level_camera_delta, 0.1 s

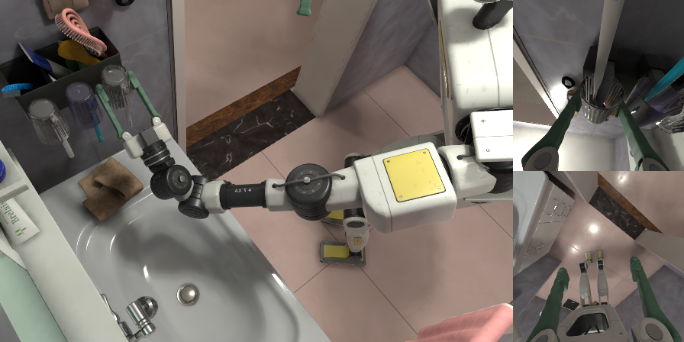R 225 713 900, 7 100 -1, 12 0 99, 124. L -206 775 604, -53 -51 68, -79 0 -61, 56. Camera 1138, 12 88 47, 99 -14 0

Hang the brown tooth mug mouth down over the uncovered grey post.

R500500500 L500508500500500500490
